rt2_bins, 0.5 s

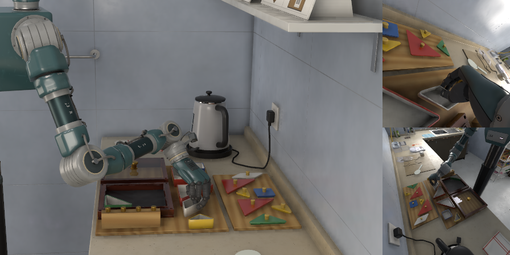R 489 -237 37, 2 -3 -100, 49 -87 4, 1, tips 15 39 125, 24 55 125, 6 55 126, -10 40 66, -21 39 59. Base. Camera -150 -1790 744, 35 90 -27, 93 -36 2

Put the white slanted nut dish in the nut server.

0 128 128 146 128 128 128 255 133 161 106 124 112 119 126 112 117 128 127 126 129 128 126 128 128 128
